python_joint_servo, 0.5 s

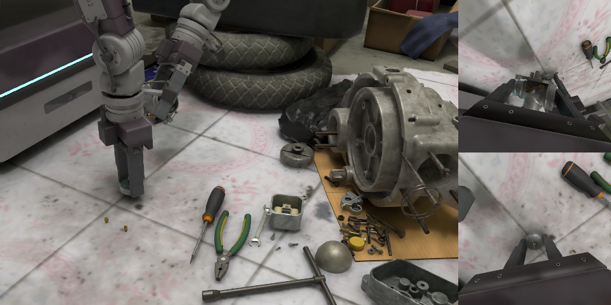R joints -12 82 78 0 19 -52, 455 -104 26, 0 0 -100, 90 -45 0, 40. L joints 1 77 88 66 46 165, 419 23 108, -9 -66 -74, 75 -53 38, 94. Torso joints 41. Camera 986 -717 598, -40 75 -53, 87 49 3
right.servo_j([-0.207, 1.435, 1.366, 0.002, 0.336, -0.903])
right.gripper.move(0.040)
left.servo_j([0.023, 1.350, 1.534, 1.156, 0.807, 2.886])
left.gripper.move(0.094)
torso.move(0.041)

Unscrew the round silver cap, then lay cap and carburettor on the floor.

right.servo_j([-0.208, 1.471, 1.333, -0.002, 0.332, -0.897])
right.gripper.move(0.031)
left.servo_j([-0.101, 1.364, 1.345, 0.719, 0.645, 2.895])
left.gripper.move(0.084)
